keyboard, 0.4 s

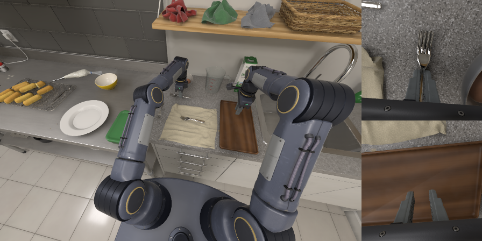R 313 550 472, 0 100 0, 19 0 98, 25. L -1 611 657, 0 100 0, 19 0 98, 5. Base. Head 11 54. Camera 635, 0 81 59, 100 0 0

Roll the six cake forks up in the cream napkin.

L> a1 r4 s2 x2
